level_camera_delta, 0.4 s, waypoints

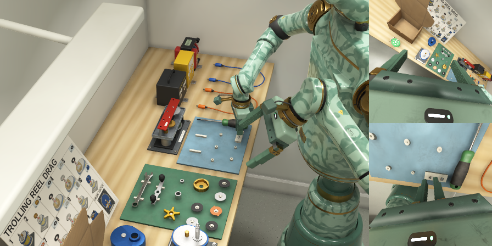R 189 1338 1614, 0 100 0, -13 0 99, 16. L 143 879 1012, -67 73 11, -8 -21 97, 110. Base. Camera 1396, -1 63 78, 100 1 0

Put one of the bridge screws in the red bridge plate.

R500525501499501500500 L500500500 B500500500
